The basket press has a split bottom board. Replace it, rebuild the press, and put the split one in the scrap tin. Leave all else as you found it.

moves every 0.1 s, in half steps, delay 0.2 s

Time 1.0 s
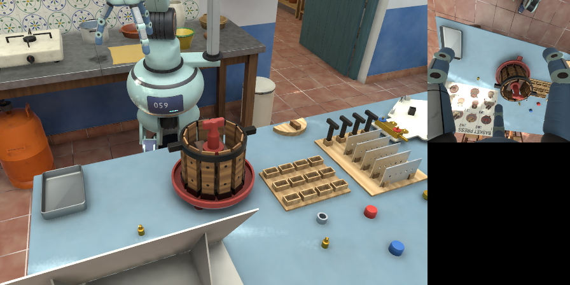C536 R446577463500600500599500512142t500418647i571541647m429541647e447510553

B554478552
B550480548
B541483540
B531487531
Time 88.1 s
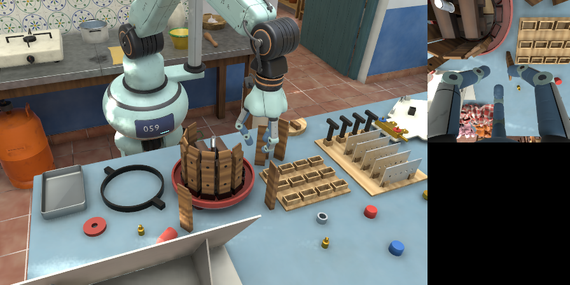C536 R524620417497600501597503477033t500475647i522512647m479512646e474533482

R481520505500538502500
R494514500500518502500
hold
R500500500
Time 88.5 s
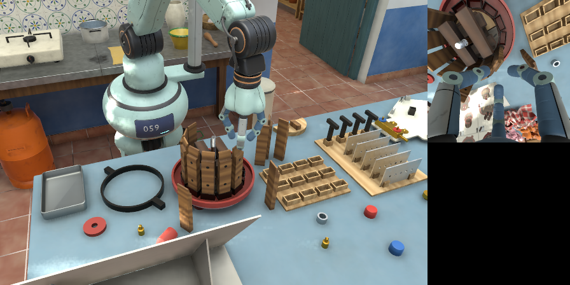C536 R514621419497600503581504441033t500475647i522512647m479512646e469529484

hold
R500504500
R500516500
R500532500
R500540500
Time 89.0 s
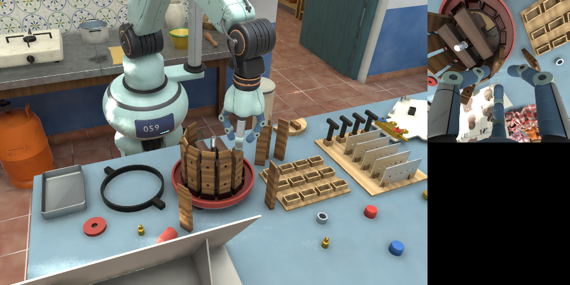C536 R514622419496600503578505438033t500475647i522512647m479512646e469529484

R500542500
R500540500
R500534500t500505500i495498500m504498500
R500520500
